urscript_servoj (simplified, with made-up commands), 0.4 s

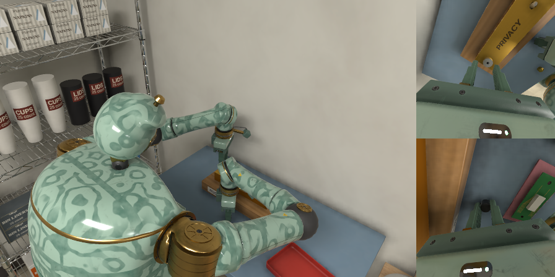R joints 83 23 -91 105 -139 106 104, 427 -56 868, -1 0 -100, -82 -57 1, 21. L joints 82 13 -61 76 122 -142 -137, 555 76 980, 0 1 -100, -93 -38 -1, 35. Torso joints 300. Base. Camera -195 -528 1714, 62 56 -55, 67 -74 -1
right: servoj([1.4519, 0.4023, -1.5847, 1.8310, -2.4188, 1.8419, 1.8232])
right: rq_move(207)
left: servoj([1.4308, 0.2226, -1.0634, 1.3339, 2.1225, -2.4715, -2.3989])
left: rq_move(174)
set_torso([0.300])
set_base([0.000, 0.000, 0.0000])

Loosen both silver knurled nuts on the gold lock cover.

right: servoj([1.4530, 0.4031, -1.5840, 1.8316, -2.4175, 1.8423, 1.8224])
right: rq_move(172)
left: servoj([1.4316, 0.2231, -1.0636, 1.3345, 2.1227, -2.4714, -2.3974])
set_base([0.000, 0.000, -0.0001])
